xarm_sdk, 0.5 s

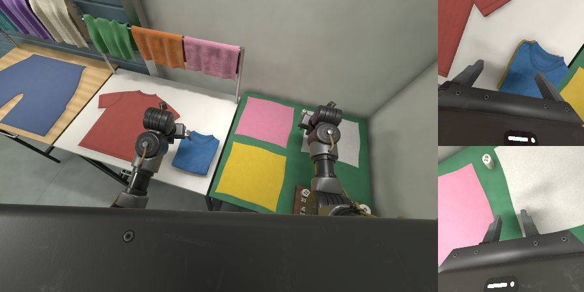R 592 -377 859, 36 -13 -92, -40 -91 -3, 41. L 505 195 903, 29 0 -96, 0 -100 0, 110. Base. Camera 115 2 1563, 48 2 -88, 4 -100 0
right.set_servo_cartesian([591.5, -377.1, 858.8, -178.1, -22.6, -24.5])
right.set_gripper_position(314)
left.set_servo_cartesian([505.5, 195.1, 903.2, -180.0, -17.1, 0.0])
left.set_gripper_position(850)
base.move(0.0, 0.0, 0.0)

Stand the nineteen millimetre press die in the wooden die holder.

right.set_servo_cartesian([700.0, -395.6, 853.1, -179.8, -28.5, -12.9])
left.set_servo_cartesian([505.5, 195.1, 903.1, -180.0, -17.1, 0.0])
base.move(0.1, 0.0, 0.0)
